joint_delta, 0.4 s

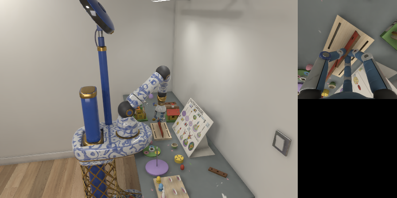R joints -14 49 40 108 -42 41 82, 362 314 73, -6 1 -100, 100 -7 -6, 3, tips 0 -12 147, 5 5 146, -7 5 145. Torso joints 592. Base. Camera -54 -1261 953, 19 90 -39, 98 -20 -1

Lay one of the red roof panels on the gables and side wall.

R550411559562482467460497t500512494i489491492m509493494 B500500500
